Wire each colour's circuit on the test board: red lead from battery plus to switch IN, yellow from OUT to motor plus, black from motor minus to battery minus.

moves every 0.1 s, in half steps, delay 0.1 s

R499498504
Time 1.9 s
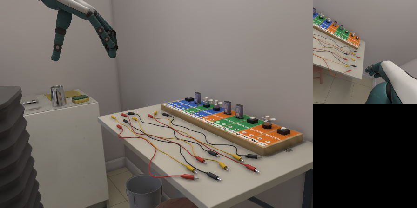C516 R463511399500600500597500524096t515488623i521606624m504606625r487607622l472604602e391434337

Rm500498500
Ri498500500m500481499r500489501l500498501
Ri496500500m500456485r500458494l502476507
Ri495500500m502445462r502437467l506446496
Rm502460456r503450448l507439468
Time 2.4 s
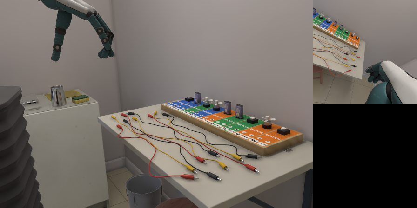C516 R463511399500600500597500524080t515488623i517606624m504561609r488562613l474576609e391434337

Ri498500500l505462455
Rl501489465
Rm500499494l500500486
Rt500501500i500499500m500500495r500501495l500501494
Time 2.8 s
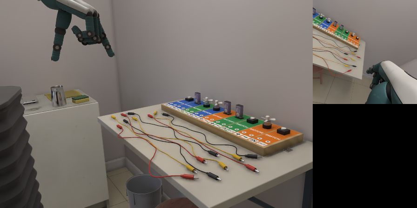C516 R463511399500600500597500524072t515488623i515605624m506543578r490539571l478538563e391434337

R501484504t500512501i500489501
R499466504t500514501i500488501
R499462504t500513499i500485495r500500499
Rt500511493i500486488
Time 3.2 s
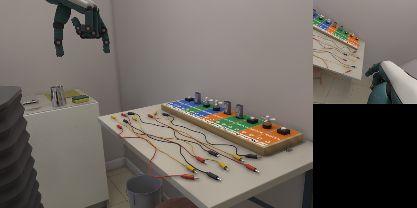C516 R463507399500600500597500524050t515502624i516591624m506544574r490540566l478539560e389433338

Rt500513485i500487484
R502498502t501510485i501490488
Rt501511489i501490494
Rt501511495i501490498
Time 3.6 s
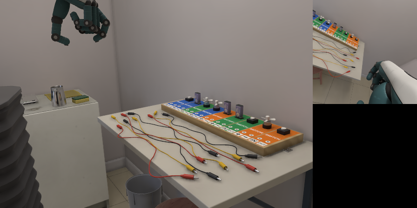C516 R463506399500600500597500524028t516516608i516574608m506544574r490540566l478539560e388433338

Rt501509498i501495500 B502498504
Rt501508499i501495500 B507493514
Rt499498499i500498499l500500499 B515485529
Rt500503498i501492496m501500498r500500497l501501498 B524478545
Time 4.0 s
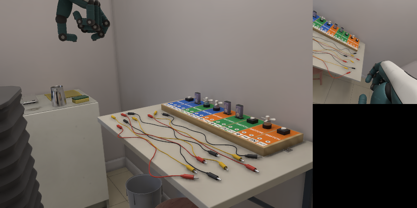C516 R466505402501600500596499528014t517526606i517567607m506543574r490540566l478539560e396434337

Rt500500501i500498500m501500500r499500500l501500500 B532472558
Rt501502501m500500501r500500501 B538467569
Rt500501500i500500501r500500501l500500501 B541464574
Rt501508497i502492497m500500498r500500498l500501498 B541464575
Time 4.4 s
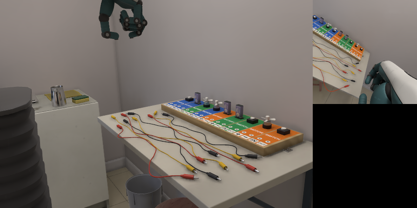C516 R492506413500600501589500545012t517527606i518565607m506543574r490540566l479539560e432433338

Rt500501500i500501500m500501500r499500500l500501500 B540465574
Rm500500501r500500501l500500501 B536468569
Rr500500501 B532472559
Ri499502501 B525478547
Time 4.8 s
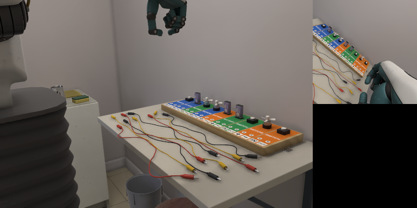C516 R512506432500600500579500561011t517528606i518565607m506543574r490540566l479539560e469432346

B517485531
B508493515
hold
hold
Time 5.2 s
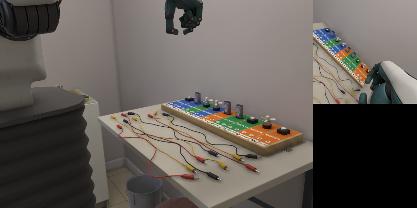C516 R517506439500600500575500566011t517528606i517566608m506543575r490540566l479539560e479432350

hold
hold
hold
hold
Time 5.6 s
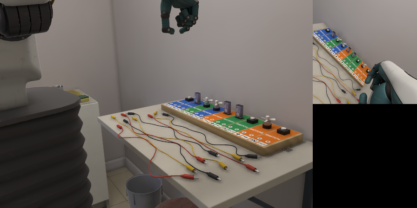C516 R517506438500600500575500566012t517528606i517566608m506543575r490540566l479539560e480433349

hold
hold
hold
hold
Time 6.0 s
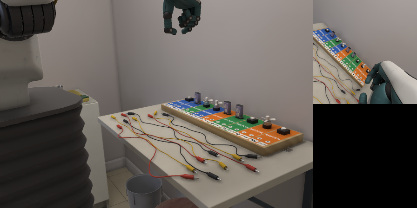C516 R517506438500600500575500566012t517528606i517566608m506543575r490540566l479539560e480433350

hold
R499498504
R499498506504502503500
R494496511507504505500
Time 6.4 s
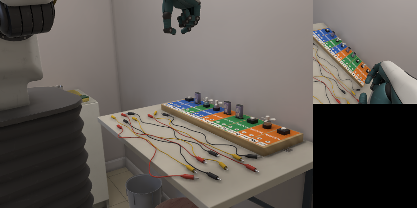C516 R517506439499600501575500566012t517528606i517566608m506543575r490540566l479539560e480433349

R491496517512508510500
R486494522517510516500
R485494526523514521500
R482492529526516523500
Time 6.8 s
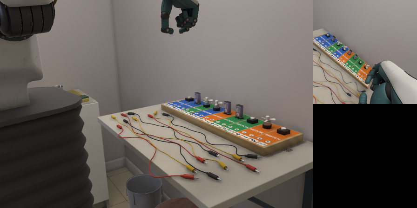C516 R515505443489598514580501559012t517528606i517566608m506543575r490540566l479539560e482436348

R481488533531518528500
R478484539534520533500
R480478543539524540500
R480474543540526544500
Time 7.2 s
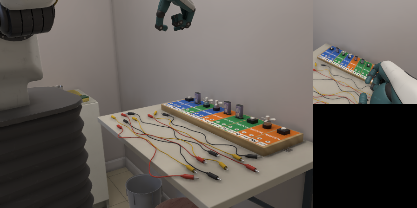C516 R510502451471587539587508548012t517528606i517566608m506543575r490540566l479539560e485443345

R482468543543530551500
R483462544546530558500
R488456542547532562500
R492450539550532569500
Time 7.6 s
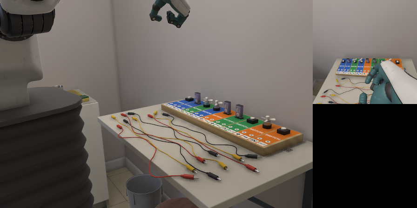C516 R507495458455561566589526537012t517528606i517566608m506543575r490540566l479539560e490454341

R499444535549532575500
R507438530551532583500
R515436525550532589500
R523436519553530596500
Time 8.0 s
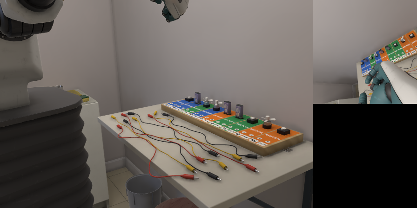C516 R508482465454509588573559533012t517528606i517566608m506543575r490540566l479539560e494470338

R533440510552528600500
R544444502553524606500
R554450494552522610500
R561462489552516614500
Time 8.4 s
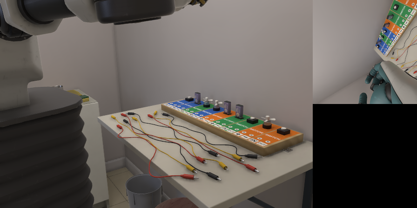C516 R519468464489449585522582552012t517528606i517566608m506543575r490540566l479539560e496489338

R566474484552512620500
R571490481554506624500
R571504479554502624500
R571518481556498625500
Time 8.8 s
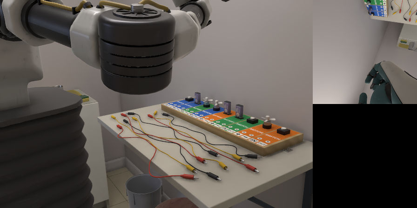C516 R533466459536434566471559575012t517528606i517566608m506543575r490540566l479539560e495510341

R569532483555494627500e479614545
R563544488557488627500
R558564493559484627500
R549564499561480626500
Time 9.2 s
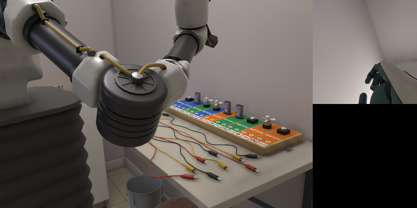C516 R547476455579463550443489582012t517528606i517566608m506543575r490540566l479539560e490530350

R539572508562478624500
R532582516562478622500
R526584521561480616500
R526590523559484609500
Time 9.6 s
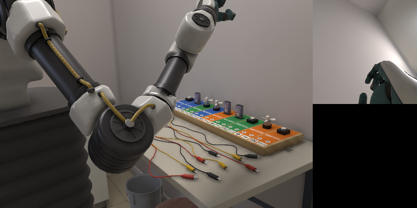C516 R555493456582510557472421555012t517528606i517566608m506543575r490540566l479539560e482548362

R532594526550494599500
R538604526536506586500
R546614525516520574500
R552624516495530558500
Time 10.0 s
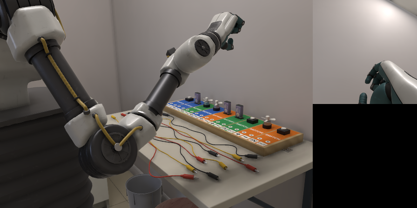C516 R563518461567543560531410530012t517528606i517566608m506543575r490540566l479539560e473559378

R551626508475536546500
R544622494461538535500
R533610486452536527500
R522600480447534522500
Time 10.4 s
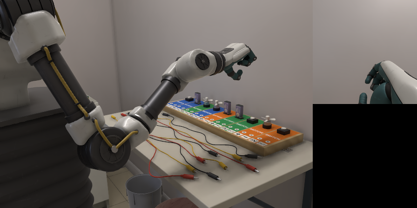C516 R571543459565570529559429539012t517528606i517566608m506543575r490540566l479539560e469563393

R512588478443530520500
R503578476443526520500
R497568475445522520500
R488556475449518521500
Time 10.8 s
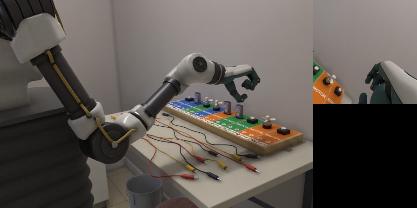C516 R572557453558581495572451549012t517528606i517566608m506543575r490540566l479539560e467563405

R484546477451516521500
R479536480458512518500
R477530481462510517500
R477522483466510516500
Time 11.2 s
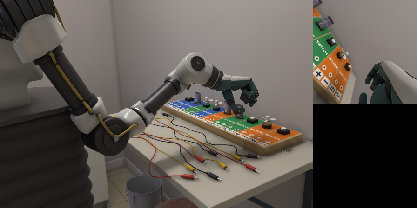C516 R568566448545583466582477553012t517528606i517566608m506543575r490540566l479539560e466562412

R476516487469508514500
R477512492473506513500
R479508494479504512500
R483504495484504509500
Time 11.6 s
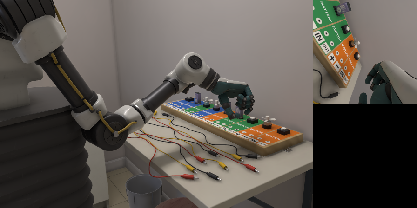C516 R564569445536579450585494552012t517528606i517566608m506543575r490540566l479539560e465561418

R487502495488504508500
R491500496491502504500
hold
hold
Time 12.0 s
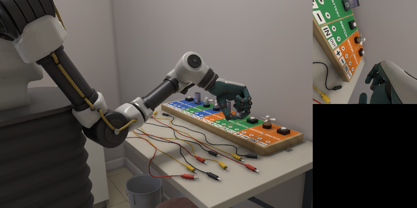C516 R562570444532577444586500551012t517528606i517566608m506543575r490540566l479539560e465560419

hold
hold
hold
R496494501
R496492501
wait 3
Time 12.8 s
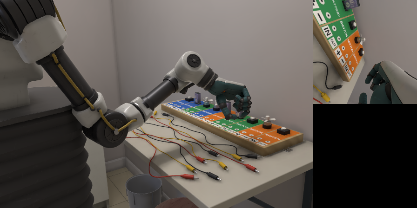C516 R562569444532577444586500551012t517528606i517566608m506543575r490540566l479539560e465560420

R501514465
R501534433
R503550411
R502554415
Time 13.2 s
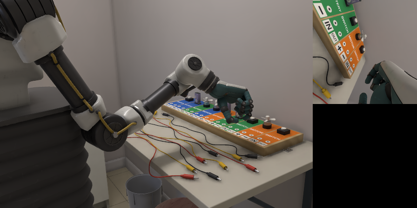C516 R563575434532576444586500551012t517528606i517566608m506543575r490540566l479539560e465563409

R502556427
R500558439
R500554455
R500548469500502498500
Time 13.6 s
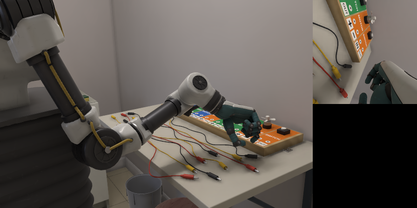C516 R563585423533577444586500551012t517528606i517566608m506543575r490540566l479539560e463565394

R499528485
hold
R500498502500500500500
hold
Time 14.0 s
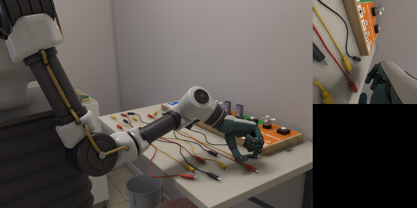C516 R564590420533577444587499550012t517528606i517566608m506543575r490540566l479539560e462566392

hold
R498516500500498500500t500502500i500498500l500500499
R498534500500496500500t501507498i501493498m500500498r500500498l500500498
R496540499t500503499i500497499m500500499r500500499l501500500
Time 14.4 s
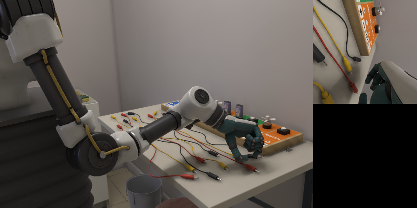C516 R564594420533577445586500551008t517530606i518564607m506543574r490540566l478539559e461566392

R498528502500498500500t501507497i501493497m500500497r500500498l501500498
R498514502t500498501i500502501m500500501r500500501l500500501
Rl500500501
hold
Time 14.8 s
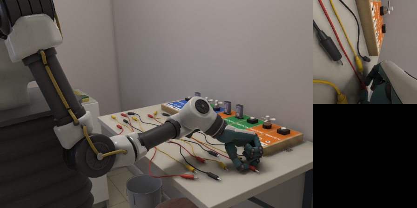C516 R564598420533577445586500552004t518533605i518561607m506543573r490540565l479539559e461566392

hold
R498498500t500504501i500496501
hold
Rt500504500i500495500
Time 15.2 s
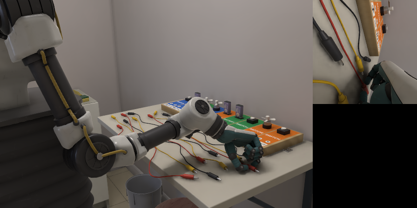C516 R564598420533577445586500552003t518534607i518560608m506543574r490540566l479539560e461566392

Ri501495500
Ri500497500
Rt500500499i500497499l500500499
Rt501503497i501495497m500500497r500500497l500500497
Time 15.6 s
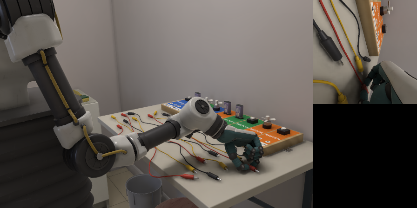C516 R564598420533577445586500552001t518534606i518558608m506543574r490540566l478539559e461566392

Rt501506496i502493496l501500497
Rm500500497r500500497
R498496500500492500500t500508497i501493497m500500497r500500497l501501498
R500490500500476500500m500500497l501501498
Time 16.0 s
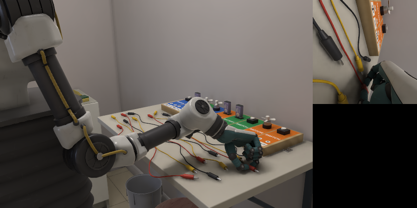C516 R564598420534577446585500553001t518535606i519557608m506543570r490540562l479539556e460566391

R503486496500456500500m500500497r500500497l500500498
R503486496500438500500t501506498m500500497r500500497l500500498
R503492494500426500500t501507497m500500497l500500498
R501496496500422500500i501492496m500500497r500501497l500501498
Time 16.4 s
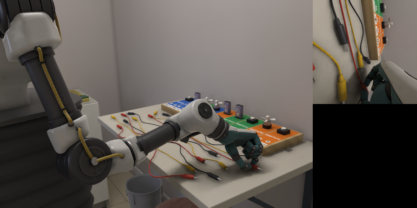C516 R565596420551577461561500579001t518535606i519557608m506543566r490540559l479540553e461564376

R503496496500424500500m500500497l500501498
R502496498502430500500m500501498
R502498498502436500500
R503504496502446500500m500501499r500502499l500501499
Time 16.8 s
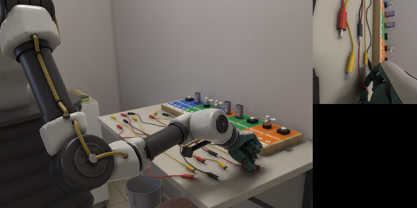C516 R566597420563577488518500598001t518535606i518557608m506544563r490541557l478541551e467554358

R503506496500462500500
R500504498500480500500
R500500502t501506497i501494497
Rt501503498i501496498
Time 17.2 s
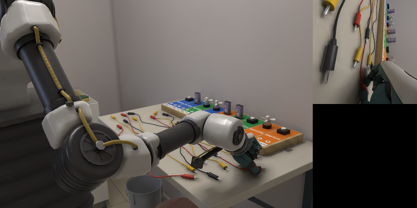C516 R567598420564577500500500600001t518535606i518557608m506545563r490543556l478542551e471549353

Rm500500501r499500501l501500501
Rl500500501
Rt500502499i500498499r500500501
R498498502t500499500i500501500m500500499r501500499l500500499
R498490502504506501500t500497500i500503500m500500499l500500499
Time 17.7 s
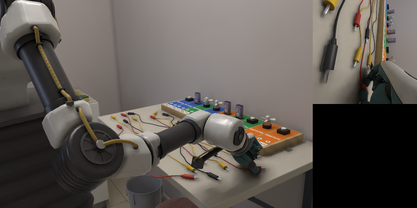C516 R567598420564577500501500600002t518534606i518557608m506545564r490543557l478542552e471549353

R498478502510514502500t500495502i499505500r500500499
R500472502522530502500t500493502i499508500m500499504r500499502l500499501
R500472500532544504500t500497500i499506500m500499506r500499504l501498505
R498478500540556506500m500500507r500498507l501499503
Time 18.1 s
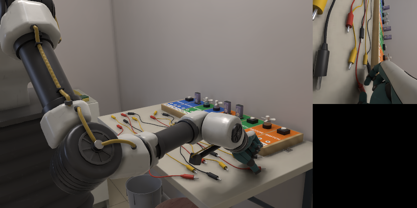C516 R567594420563578499514491599011t518528608i518564608m506544565r491542557l478541551e469550352

R498480500542558504500m500500506l501499505
R498482502542560504500m500500505r499499504l500499504
R498486502540560506500m500500504l500499504
R500486502542560506500r500500502
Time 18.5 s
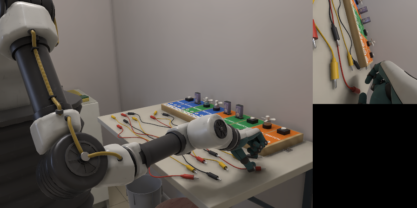C516 R566591419559581497549467581012t518528607i517566608m506544573r490540564l478539557e461555356

R500488500544562506500r500500502
R500490500548568505500l501500501
R498490500554578506500
R496492499556584507500
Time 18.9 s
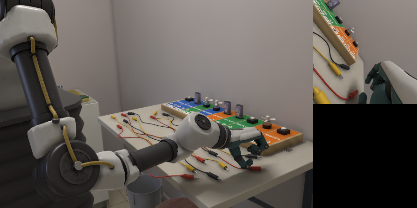C516 R566590419553584497578452540012t518528607i517566608m506544574r490540566l479539559e457561364

R494494501556586505500
R492498500555588502500
R487502502553590502500
R485502501553592502500
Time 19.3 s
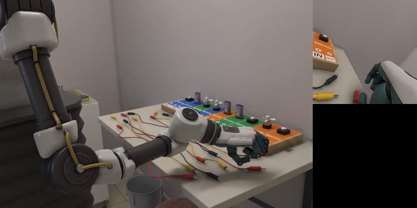C516 R565590418550587500584452474012t518528607i517566608m506544574r490540566l479539559e455566381

R485502501551590502500
R485504501551592500500
R485504501551592502500
R483504503551590502500
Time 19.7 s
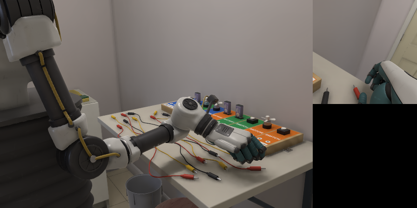C516 R562591418550587500550471418012t518528607i517566608m506544574r490540566l479539559e459566398

R485502503551590502500
R487502502538570503500
R494498501520538502500
hold
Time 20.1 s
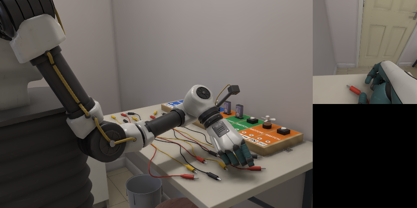C516 R560592419549587499501499400012t518528607i517566608m506544574r490540566l479539559e467563407

hold
R500498500500500500500t499501500i500499500
R516512501502506500500t499502499i500498499
R532528502502512502500t500505498i501495498m500500498r500501498l500500498
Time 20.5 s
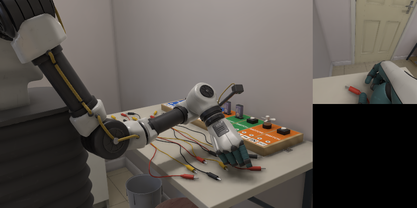C516 R560592419549587499499500400011t517529606i517566608m506544574r490540566l479539559e468562407

R530532502t500501499i500498499m499500500r500501500l499500500
R516528501500506500500t501503499i501497499m500500498r500500499l500500499
R502514500t500499501i500500501m500500501r500500501l500500501
Rt500502500i500497500m500500499r500500499l501500499
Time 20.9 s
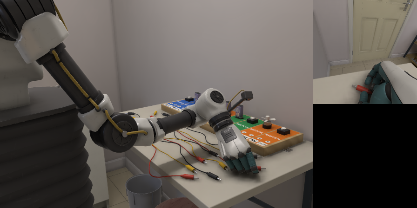C516 R565599419548588497493500400006t518532605i518562607m506544573r490540565l478539559e472560410

R496496501t500499501i500501501m500500502r500500501l500500501
Rt500499501i500502501
Rl500500501
hold
